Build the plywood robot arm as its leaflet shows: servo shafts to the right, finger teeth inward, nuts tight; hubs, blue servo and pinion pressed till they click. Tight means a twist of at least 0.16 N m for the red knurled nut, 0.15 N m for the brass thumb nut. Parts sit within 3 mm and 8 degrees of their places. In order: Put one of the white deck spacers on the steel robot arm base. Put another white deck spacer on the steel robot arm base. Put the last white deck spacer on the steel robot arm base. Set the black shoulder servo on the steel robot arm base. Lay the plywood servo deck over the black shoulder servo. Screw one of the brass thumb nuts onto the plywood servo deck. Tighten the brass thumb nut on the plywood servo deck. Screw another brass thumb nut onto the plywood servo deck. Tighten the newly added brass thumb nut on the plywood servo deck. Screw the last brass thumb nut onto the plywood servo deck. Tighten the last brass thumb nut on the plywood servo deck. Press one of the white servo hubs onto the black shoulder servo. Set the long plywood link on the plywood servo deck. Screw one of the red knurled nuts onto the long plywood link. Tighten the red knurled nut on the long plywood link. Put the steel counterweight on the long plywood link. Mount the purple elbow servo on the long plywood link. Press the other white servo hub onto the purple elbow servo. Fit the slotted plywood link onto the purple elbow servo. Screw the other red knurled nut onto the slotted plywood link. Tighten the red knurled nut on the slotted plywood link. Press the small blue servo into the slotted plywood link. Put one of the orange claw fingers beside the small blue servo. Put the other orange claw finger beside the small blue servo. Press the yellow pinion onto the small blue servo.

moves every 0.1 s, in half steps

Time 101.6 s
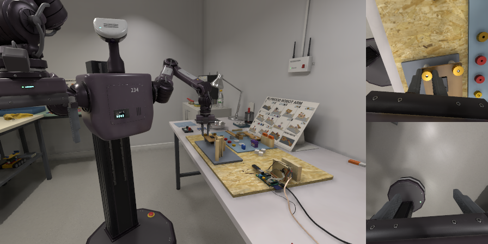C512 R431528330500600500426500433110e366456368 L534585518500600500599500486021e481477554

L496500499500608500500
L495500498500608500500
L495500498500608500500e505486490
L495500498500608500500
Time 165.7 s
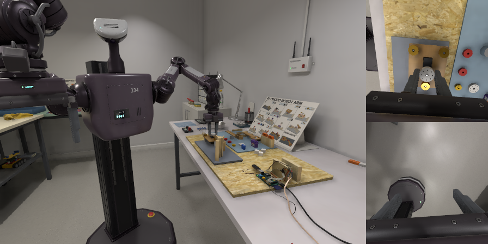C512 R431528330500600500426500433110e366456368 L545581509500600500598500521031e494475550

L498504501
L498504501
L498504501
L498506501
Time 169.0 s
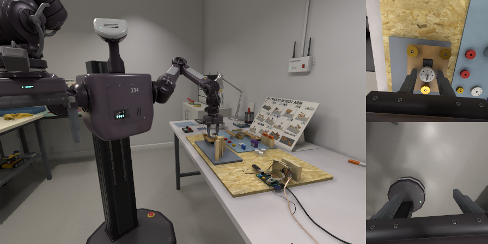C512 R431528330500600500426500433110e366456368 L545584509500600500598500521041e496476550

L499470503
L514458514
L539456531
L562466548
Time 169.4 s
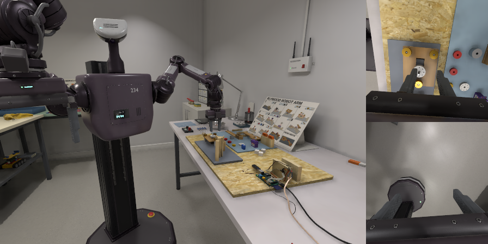C512 R431528330500600500426500433110e366456368 L551575513500600500598500521041e493474549

L574482556
L577494561
L578500563
L577504561
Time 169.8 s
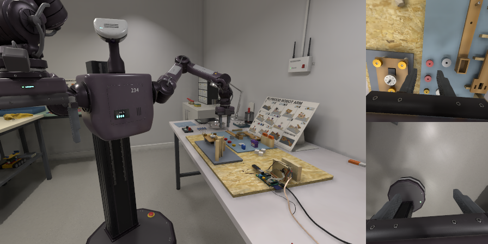C512 R431528330500600500426500433110e366456368 L568574527499600500598501521041e500474547

L577508559
L576514558
L572518557
L561518550
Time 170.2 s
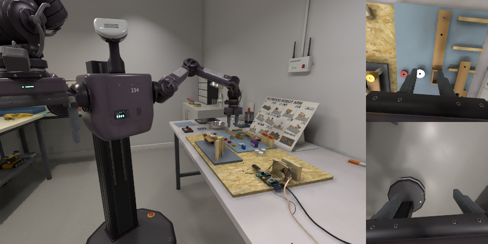C512 R431528330500600500426500433110e366456368 L584578540499600500598501521041e513480543

L545514537
L525508521
L509500507
L501498502
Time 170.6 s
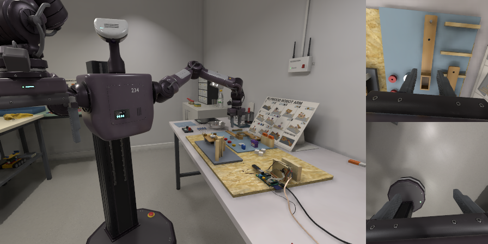C512 R431528330500600500426500433110e366456368 L590579544500600500598500521041e518483541

hold
hold
L497516499
L497536499
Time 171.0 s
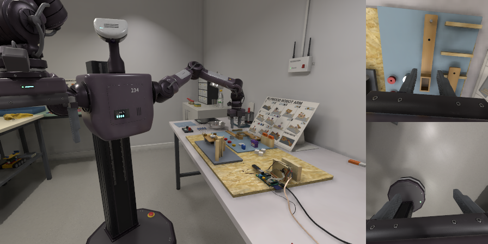C512 R431528330500600500426500433110e366456369 L590582544500600500598500521041e519484541

L498552501
L498558501
L498548501
L496534501
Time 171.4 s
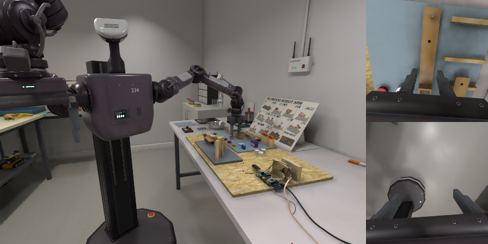C512 R431528330500600500426500433110e366456369 L590594544500600500598500521041e521490541

L496516499
hold
hold
L498498501499500498460
hold
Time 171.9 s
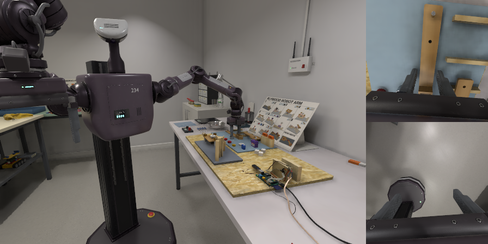C512 R431528330500600500426500433110e366456368 L590595544500600500598500521041e522491541

hold
hold
hold
hold
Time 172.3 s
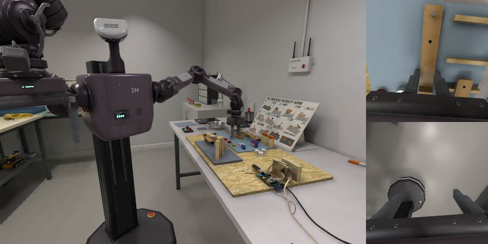C512 R431528330500600500426500433110e366456369 L590595544500600500598500521029e521491541

hold
hold
L494478496
L490460489
L472452470
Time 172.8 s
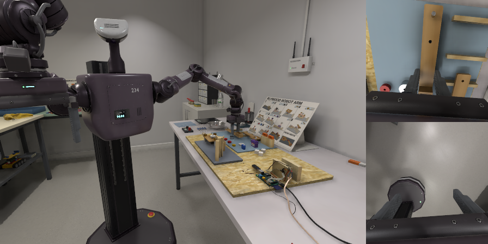C512 R431528330500600500426500433110e366456369 L588590542501600500598499521029e520488542

L456452448
L445456437
L439462431
L438468429
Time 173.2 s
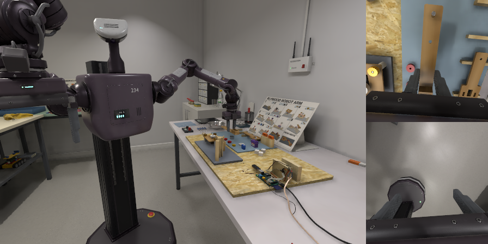C512 R431528330500600500426500433110e366456369 L577581528501600500598499521029e511480544

L437472427
L437476425
L437478425
L435480426
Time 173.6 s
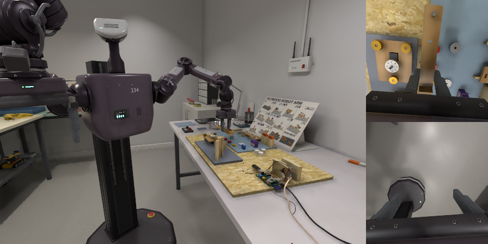C512 R431528330500600500426500433110e366456369 L563576511501600500598499521029e505477546

L436484428
L438492429
L443500431
L455508446
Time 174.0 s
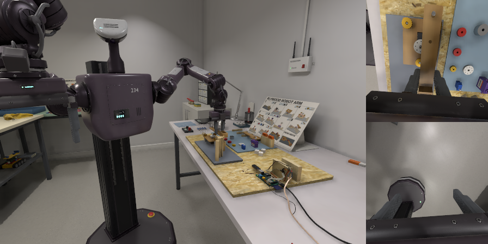C512 R431528330500600500426500433110e366456369 L551575495501600500598499521029e504478547

L471512466
L484508485
hold
hold
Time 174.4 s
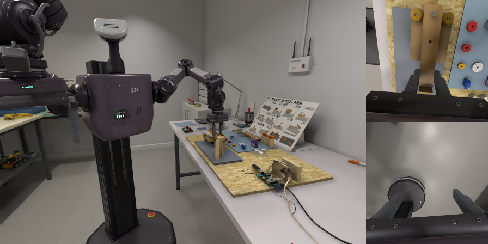C512 R431528330500600500426500433110e366456369 L548577492500600500598500521029e506480547

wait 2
L500500500
L500502500
L498502501
L498502501
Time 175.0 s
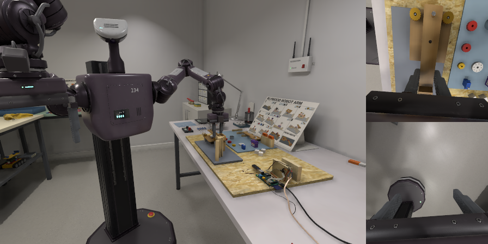C512 R431528330500600500426500433110e366456369 L548578492500600500598500521029e506480547

L498504501
L498504501
L496506501
L496508501
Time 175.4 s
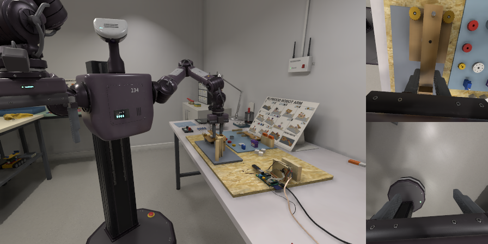C512 R431528330500600500426500433110e366456369 L548579492500600500598500521029e507480547

L498508501
L498506501
L498504501
L498504501
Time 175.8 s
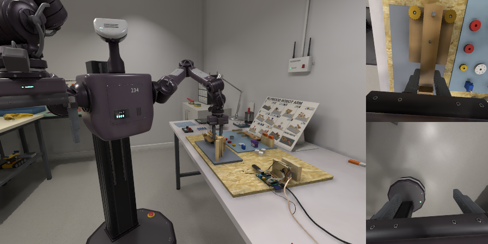C512 R431528330500600500426500433110e366456369 L548581492500600500598500521029e508481547

L498506501
L498508501
L498508501
L498498501
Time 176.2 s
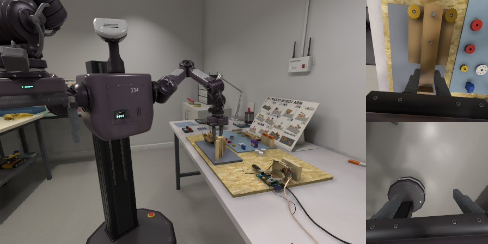C512 R431528330500600500426500433110e366456368 L548582492501600500598500521029e508481547

hold
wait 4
L498498501500500500510
hold
hold
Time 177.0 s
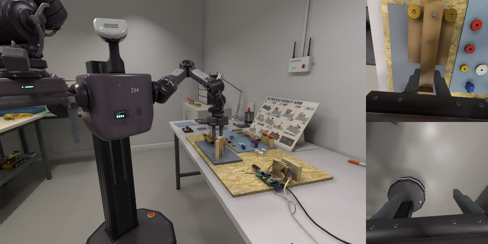C512 R431528330500600500426500433110e366456369 L548582492500600500598500521029e508481547

hold
hold
hold
hold
